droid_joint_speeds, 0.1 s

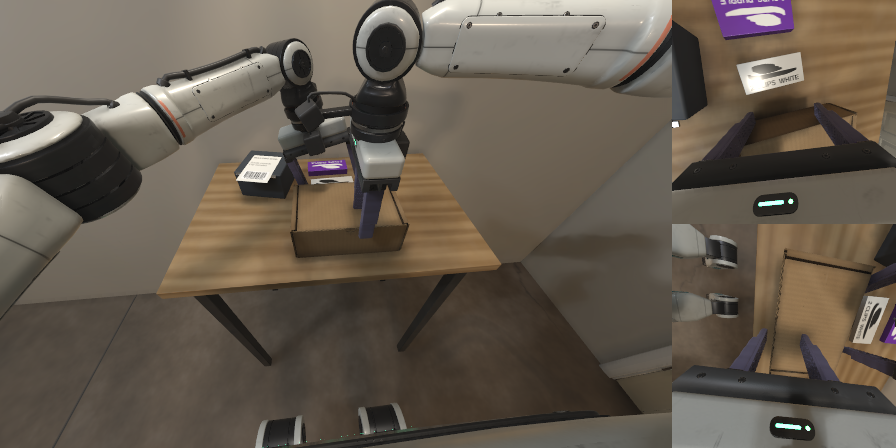R joints 113 28 -98 101 107 -88 -17, 439 -88 92, 6 0 -100, 100 -2 6, 62. L joints 95 1 -85 47 101 -85 46, 578 -48 53, 0 -27 -96, -2 -96 27, 110. Torso joints 196. Base. Head -6 47. Camera 149 -8 386, 68 -7 -73, -10 -99 0

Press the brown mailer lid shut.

[0.07, 0.02, 0.07, -0.03, 0.07, -0.10, -0.03, 0.52, 0.08, -0.11, 0.05, -0.28, 0.02, -0.12, -0.15, 0.14, 0.000, 0.000, 0.000, 0.00, 0.00, 0.00]
